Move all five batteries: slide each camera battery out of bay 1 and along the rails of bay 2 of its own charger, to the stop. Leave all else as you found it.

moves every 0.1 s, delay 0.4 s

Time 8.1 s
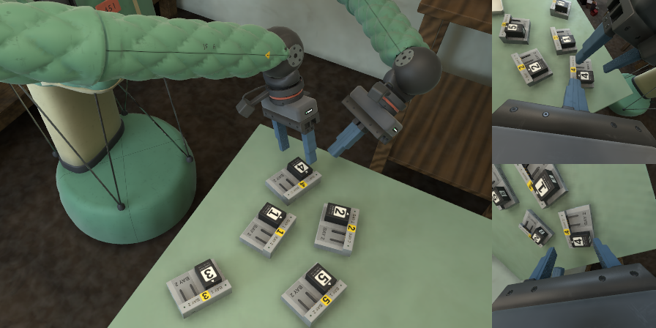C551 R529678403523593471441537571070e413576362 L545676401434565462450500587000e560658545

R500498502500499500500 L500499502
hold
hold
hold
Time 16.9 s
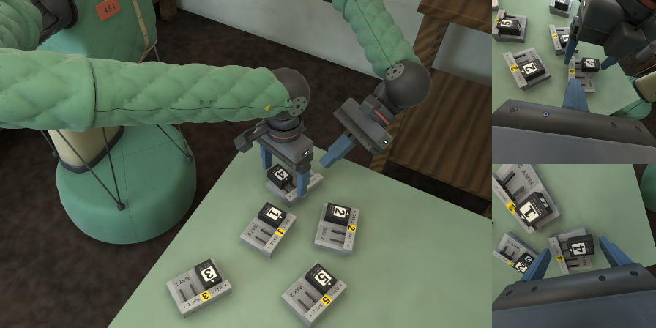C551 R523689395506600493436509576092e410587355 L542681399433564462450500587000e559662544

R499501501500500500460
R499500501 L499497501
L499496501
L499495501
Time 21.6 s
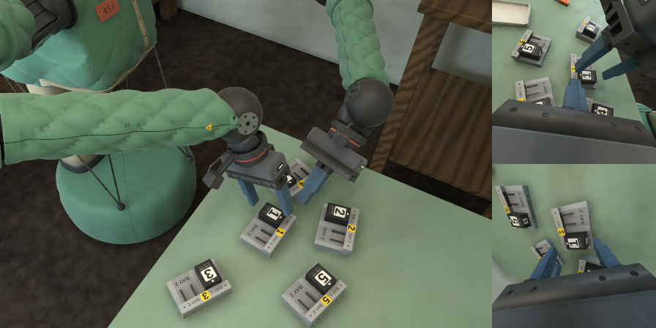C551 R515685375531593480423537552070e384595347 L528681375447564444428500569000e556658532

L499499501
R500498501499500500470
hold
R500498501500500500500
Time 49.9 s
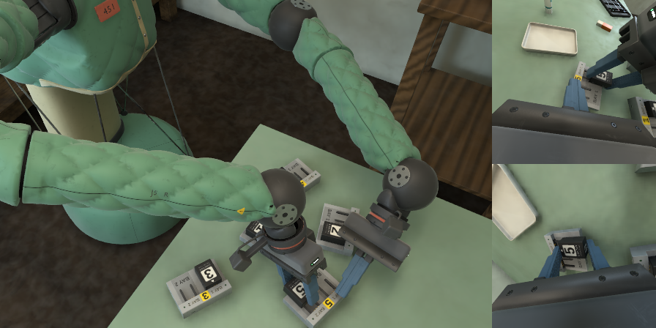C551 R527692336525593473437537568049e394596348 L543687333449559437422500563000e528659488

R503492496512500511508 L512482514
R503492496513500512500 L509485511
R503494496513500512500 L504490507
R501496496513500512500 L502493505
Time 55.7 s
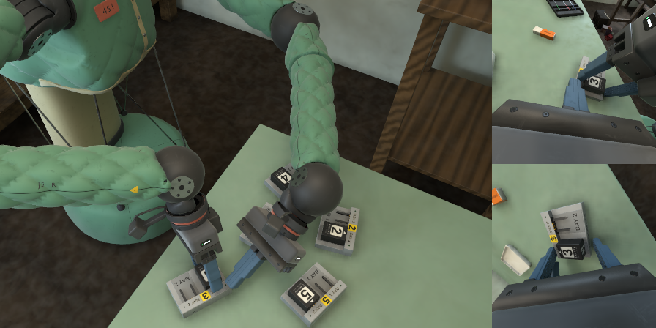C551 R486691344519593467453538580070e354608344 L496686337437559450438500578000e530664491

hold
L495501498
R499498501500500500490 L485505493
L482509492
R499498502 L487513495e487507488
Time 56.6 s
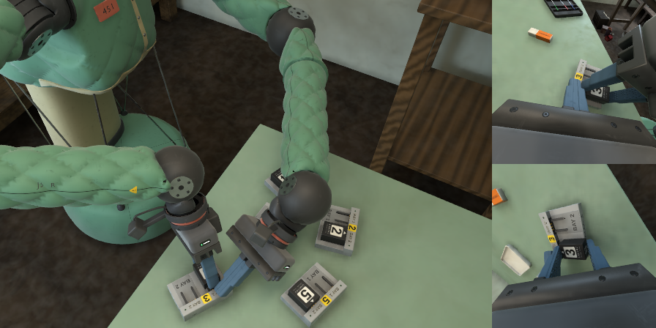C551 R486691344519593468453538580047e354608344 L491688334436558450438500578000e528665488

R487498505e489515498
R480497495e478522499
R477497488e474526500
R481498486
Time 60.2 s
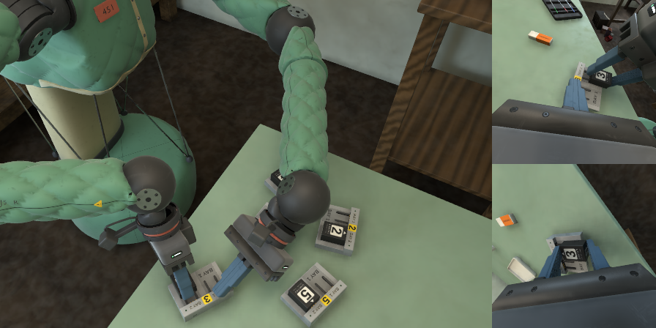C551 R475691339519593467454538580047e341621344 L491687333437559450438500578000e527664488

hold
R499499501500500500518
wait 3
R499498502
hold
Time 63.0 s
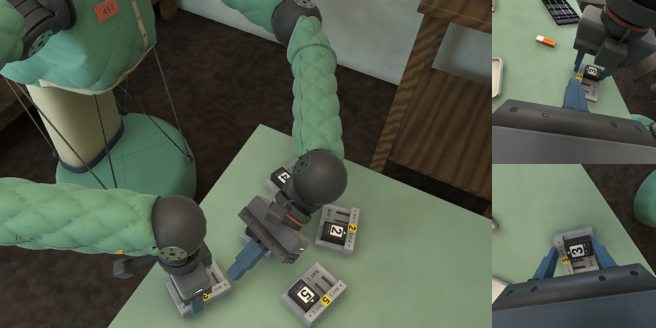C551 R478691336500600500450500586062e354609344 L497679337437559450438500578000e531660491

hold
hold
hold
hold
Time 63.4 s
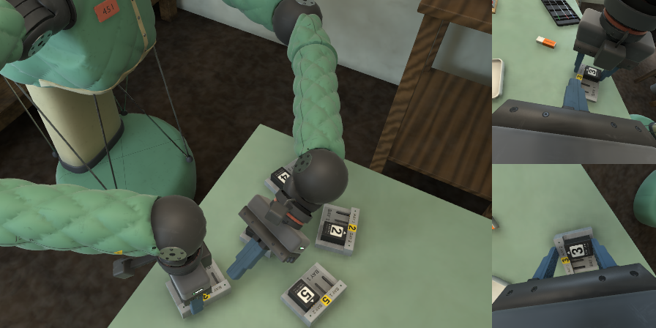C551 R478691336500600500449500586065e353610343 L497678337437559450438500578000e531658491

hold
R500485502 L499497501
R500472502500500500537 L501494502500500500540
R500463502 L507485507500500500540
R499462502 L514475513500500500540
R499461501 L518469516500500500540
R500461501 L518468517500500500540
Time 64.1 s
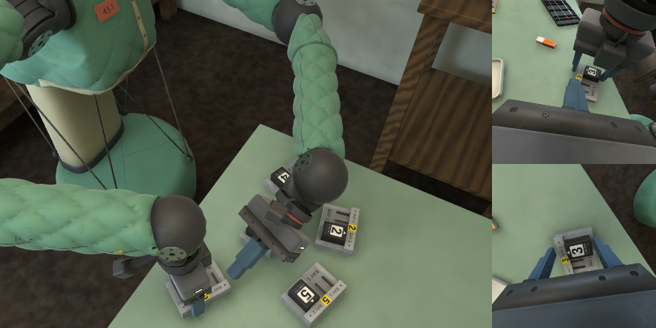C551 R478690336500600500450500586073e353610344 L497677337437559450438500578000e531658491

R500468501 L515474514499500500540e504488503
R499478501 L509482509499500500537e500493499
R499489501 L504491504
hold
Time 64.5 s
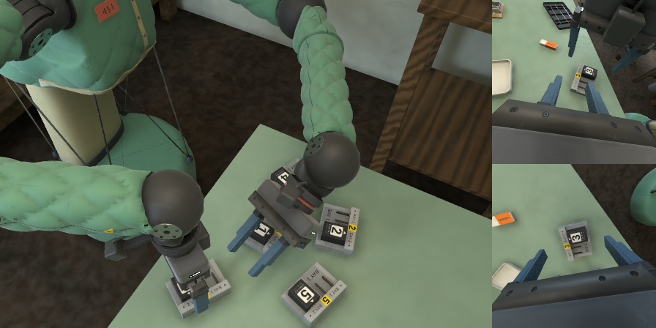C551 R478675336500600500449500586110e352606345 L502670341437559450438500578053e534655494

R499498501
hold
hold
hold
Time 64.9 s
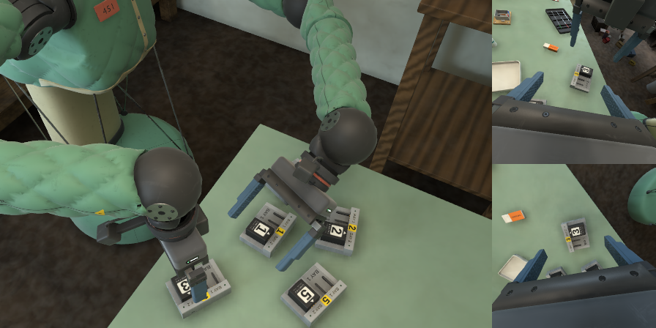C551 R478666336500600500450500586110e351603346 L506662345437558449438500578110e537651498

hold
hold
L499498502
hold
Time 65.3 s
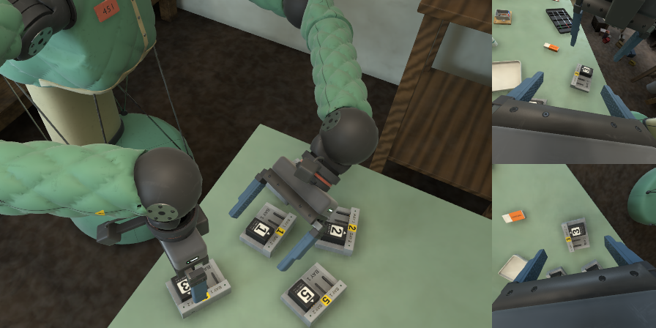C551 R478666336500600500449500586110e351603346 L506662345437558449438500578110e537651498

R500498502
hold
hold
R499498501
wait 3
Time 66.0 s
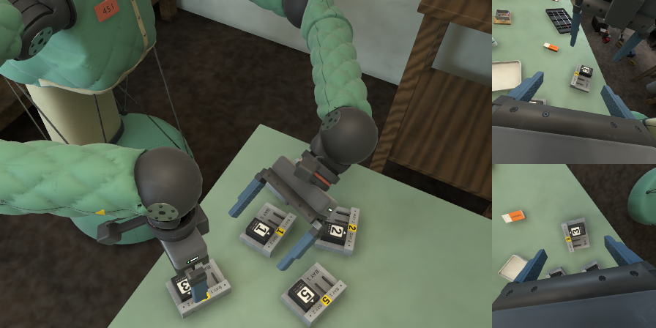C551 R478666336500600500450500586110e352603346 L506662345437558449438500578110e537651498

hold
hold
hold
hold
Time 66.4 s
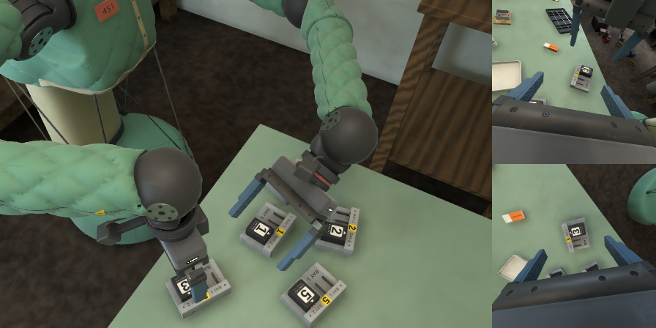C551 R478666336500600500450500586110e351603346 L506662345437558449438500578110e537651498

done
